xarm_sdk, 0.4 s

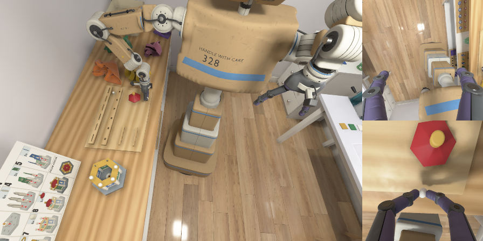R 45 -395 51, 1 0 -100, -99 -17 -1, 10, tips 0 -14 146, 0 13 146. L 294 183 533, 0 0 -100, 0 -100 0, 126, tips 0 75 146, 0 -74 147. Base. Camera 686 -95 972, -50 -4 -86, -23 97 8
right.set_servo_cartesian([45.1, -394.6, 51.3, -179.5, 0.0, -80.3])
right.set_gripper_position(66)
right.move_thumb(0.0, -13.7, 145.8)
right.move_index(0.0, 12.7, 145.9)
left.set_servo_cartesian([293.6, 183.2, 533.0, -180.0, 0.1, 0.1])
left.set_gripper_position(850)
left.move_thumb(0.0, 74.6, 146.0)
left.move_index(0.0, -74.0, 146.6)
base.move(0.0, 0.0, 0.0)

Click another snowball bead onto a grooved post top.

right.set_servo_cartesian([139.0, -417.4, 90.1, -179.7, 0.0, -80.3])
right.set_gripper_position(0)
right.move_thumb(0.0, -0.7, 140.0)
right.move_index(0.0, -4.1, 137.7)
left.set_servo_cartesian([294.2, 183.3, 532.8, -180.0, 0.1, 0.1])
base.move(-0.1, 0.0, 0.0)
